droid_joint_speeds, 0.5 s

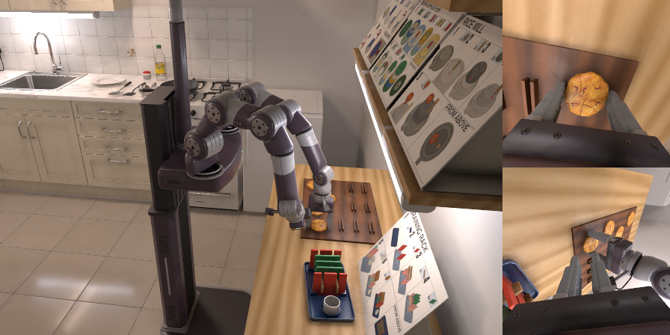R joints 27 34 46 89 69 49 -97, 405 -187 145, 19 70 -69, -17 72 68, 20. L joints -29 64 27 57 -1 32 119, 478 -41 32, 0 1 -100, -100 2 0, 69. Torso joints 832. Base. Camera 384 -1429 998, -11 88 -46, 99 13 0

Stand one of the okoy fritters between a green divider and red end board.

[0.00, 0.00, 0.00, 0.00, 0.00, 0.00, 0.00, 0.79, 0.02, -0.43, 0.29, 0.29, 0.76, -0.37, -0.75, 0.28, 0.000, 0.000, 0.000, 0.000]
